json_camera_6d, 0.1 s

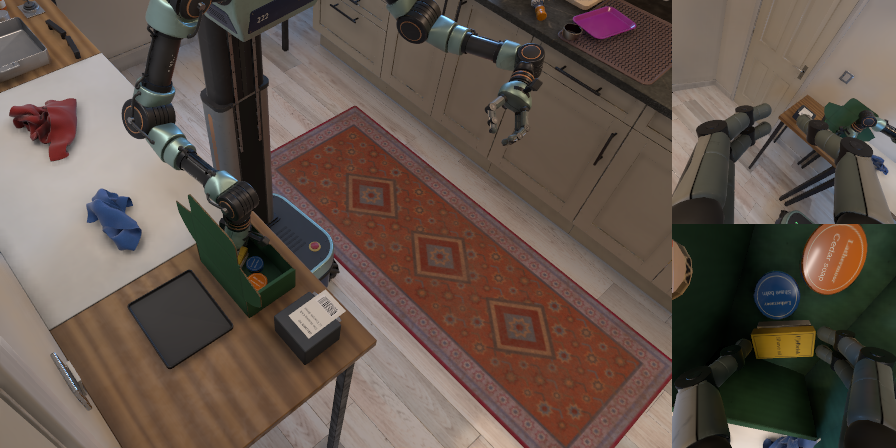R -257 81 1484, -16 57 81, -32 74 -58, 72, tips 0 -45 146, 12 44 146, -12 44 147. L 396 -217 1368, -41 83 -38, -84 -51 -20, 28, tips 0 23 145, 12 -22 147, -12 -22 147. Base. Camera 1281, 5 -60 -80
{"right": {"position": [-0.257, 0.081, 1.484], "rotation": [0.934, 0.352, -0.067, -0.322, 0.745, -0.584], "gripper": 0.072, "thumb": [0.000, -0.045, 0.146], "index": [0.012, 0.044, 0.146], "middle": [-0.012, 0.044, 0.147]}, "left": {"position": [0.396, -0.217, 1.368], "rotation": [0.359, -0.233, -0.904, -0.838, -0.507, -0.202], "gripper": 0.028, "thumb": [0.000, 0.023, 0.145], "index": [0.012, -0.022, 0.147], "middle": [-0.012, -0.022, 0.147]}, "base": [0.000, 0.000, 0.000]}

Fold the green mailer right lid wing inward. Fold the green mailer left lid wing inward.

{"right": {"position": [-0.258, 0.082, 1.484], "rotation": [0.934, 0.352, -0.067, -0.322, 0.745, -0.584], "gripper": 0.074, "thumb": [0.000, -0.046, 0.146], "index": [0.012, 0.045, 0.146], "middle": [-0.012, 0.045, 0.147]}, "left": {"position": [0.396, -0.217, 1.368], "rotation": [0.359, -0.233, -0.904, -0.838, -0.507, -0.202], "gripper": 0.028, "thumb": [0.000, 0.023, 0.146], "index": [0.012, -0.022, 0.147], "middle": [-0.012, -0.022, 0.147]}, "base": [0.000, 0.000, 0.000]}
